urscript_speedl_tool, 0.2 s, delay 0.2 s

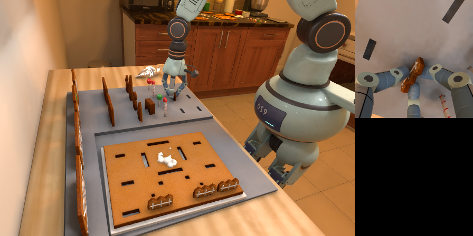R 21 406 792, -1 100 1, -93 0 -37, 17, tips 0 -16 146, 15 9 146, -14 8 147. Base. Camera 447, 5 55 83, 100 -10 0

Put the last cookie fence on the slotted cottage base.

speedl(in_tool([0.000, 0.000, 0.000, 0.00, 0.00, 0.00]), a=5)
rq_move(255)
set_thumb([0.000, 0.033, -0.014])
set_index([-0.042, -0.022, -0.020])
set_middle([0.043, -0.024, -0.022])
set_base([0.000, 0.000, 0.00])
